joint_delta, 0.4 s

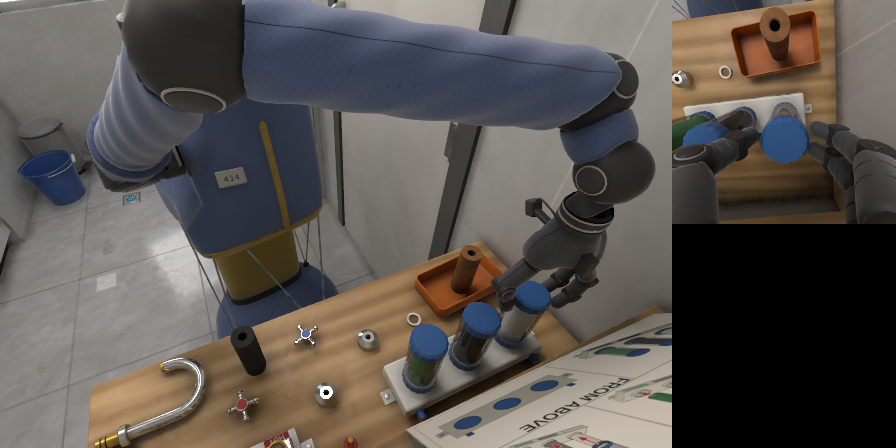R joints 129 -11 -115 76 -68 45 104, 731 285 992, -1 -1 -100, 29 96 -1, 64, tips 0 -45 176, 15 42 178, -15 42 178. Torso joints 478. Base. Camera 879 -151 1530, -62 32 -71, 49 87 -4

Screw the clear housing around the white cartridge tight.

R552483422524630555063501t500500500i500500500m500500500 T499 B500500500
